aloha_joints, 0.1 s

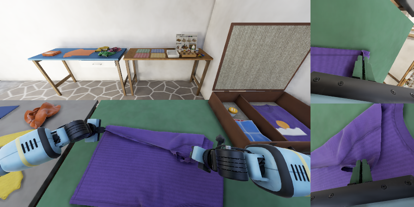R joints 77 57 -87 141 32 -76 -72, 374 -180 876, 46 16 -87, -27 -91 -31, 3. L joints 64 60 -65 111 35 -60 -32, 535 318 845, 58 -1 -81, 81 2 58, 3. Torso joints 455. Base. Head 0 41. Camera 168 0 1379, 75 0 -66, 0 -100 0
[1.123, 1.041, -1.127, 1.934, 0.605, -1.054, -0.556, 0.02, 1.342, 1.002, -1.511, 2.465, 0.559, -1.330, -1.262, 0.03, 0.455, 0.000, 0.000, 0.000, 0.000, 0.721]

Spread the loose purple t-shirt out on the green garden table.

[1.099, 1.050, -1.128, 1.947, 0.568, -1.036, -0.532, 0.00, 1.312, 0.996, -1.528, 2.449, 0.516, -1.314, -1.256, 0.02, 0.455, 0.000, 0.000, 0.000, 0.000, 0.719]
